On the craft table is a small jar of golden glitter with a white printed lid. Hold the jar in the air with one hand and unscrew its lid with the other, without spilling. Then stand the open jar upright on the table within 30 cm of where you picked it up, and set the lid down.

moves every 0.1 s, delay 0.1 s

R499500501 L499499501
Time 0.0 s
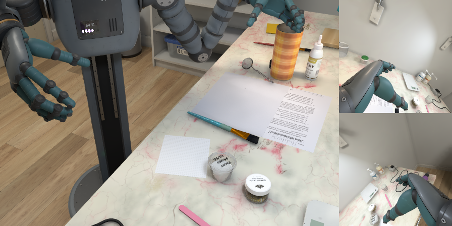C536 R460575378586551501494511401096t515488623i521606624m504606625r487607622l472604602e374596418 L565584461481535408403509523096t515512623i521394624m504394625r487393622l472396602e524631520

hold
L499500501i501500500r500511501l500502501
Li502500500m501500500r500542494l502524507
Li502500500m502500500r502563467l506554496
Lr503551448l507561468
Ll505539455
Ll501511465
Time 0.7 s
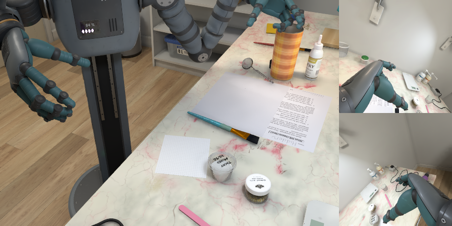C536 R460575378586551501494511401096t515488623i521606624m504606625r487607622l472604602e374596418 L564584461481535408403509523096t515512623i523394624m506394625r490460581l478459587e523631520

Ll500499484
Li501502501r500499495l500499494
L502502488501504499500t500495501i501508501m500505500l501500497
L506507468503509499500
L509510455504512499500t500496501i500505500m500505500r500500499
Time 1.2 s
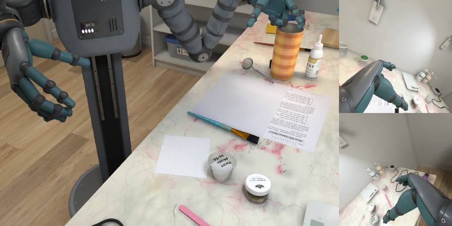C536 R460575378586551501494511401096t515488623i521606624m504606625r487607622l472604602e374596418 L565585457478537410404509528096t515510624i524400626m506396625r490459567l479461560e526630519

L509511452504512498500t500495501i500501500m500505500
R499499501 L509512452504512498500t500493501i500502500m500503500r500500499l500500499
L508513453504513498500t500480502i499509501m500508500r500500497l500500498
L507514454504513498500t500497500i500502500m500502500r500500499l500500499
L506515453504512498500t500504499i500497500r500500501
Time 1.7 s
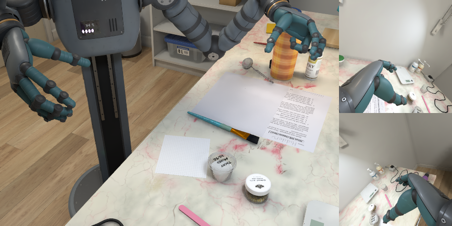C536 R460575378586551501494511401096t515488623i521606624m504606625r487607622l472604602e374596418 L569592431458545421414509551074t515495626i524408626m506405625r490460565l479461559e538623511

L505517453504512498500l500500501
L503520455504513498500
L501523457504513498500
L499526458504514498500
L497529461504514498500
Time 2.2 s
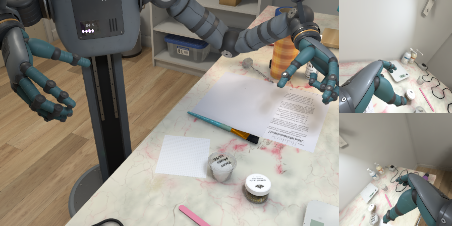C536 R460575378586551501494511401096t515488623i521606624m504606625r487607622l472604602e374595418 L571604406441552438430506572085t515503624i524403626m506404625r490460566l479461560e547615497

L494533465504514498500
L489537470505514498500
L486539475505514498500
L487533483503511498500
L490522491502507498500
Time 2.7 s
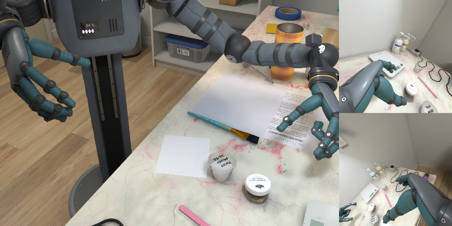C536 R460575378586551501494511401096t515488623i521606624m504606625r487607622l472604602e374595418 L566625390429559461453500588085t515503624i524403626m506404625r490460566l479461560e546611478

L494511497
hold
L499500501500500500500
hold
hold
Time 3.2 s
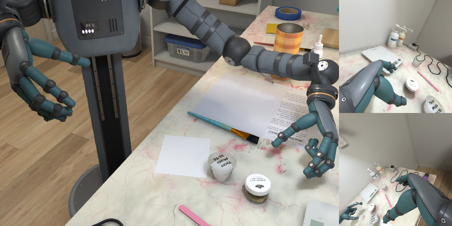C536 R460575378586551501494511401096t515488623i521606624m504606625r487607622l472604602e374595418 L564629388428560465456500590085t515503624i524403626m506404625r490460566l479461560e546611477

hold
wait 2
L498498502
hold
hold
L497501500i500499500m500501500
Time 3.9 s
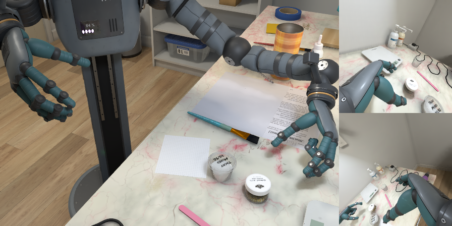C536 R460575378586551501495511401096t515488623i521606624m504606625r487607622l472604602e374595418 L564629388428560465456500590085t515503624i524403626m506404625r490460566l479461560e546611477

L487509495t500495500i500504500m500505500
L476518489
L471521486
L471521486t500498500i500503500
L475518489t500492500i500503500m500505500r500500499l500500499
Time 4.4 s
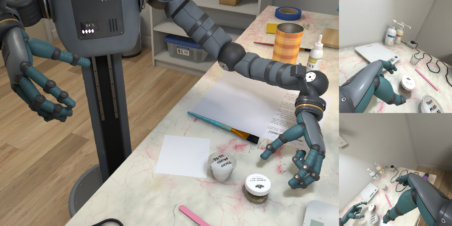C536 R460575378586551501494511401096t515488623i521606624m504606625r487607622l472604602e374595418 L554637383428560465456500590075t515498625i524407626m506408625r490460566l479461560e540617476

L479513491t500499500i500501500m501501500r499500500l501500500
L484509494t500494500i500502500m500503500
L488507496t500503500i500501500m500498500l500500501
L493504498t500503500
Lr501500500
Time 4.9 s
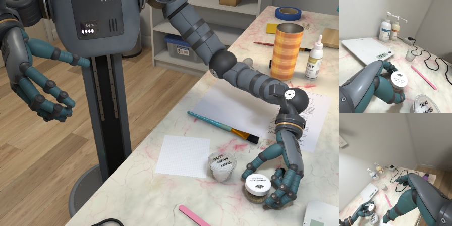C536 R460575378586551501495511401096t515488623i521606624m504606625r487607622l472604602e374595418 L545643379428560465456500590069t515494625i524410626m506411625r489460566l479461560e536621475

hold
hold
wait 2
Lt500495500i500504500m500506500
Lt500490500i500510500m500511500
Lt500489500i500510500m500512500
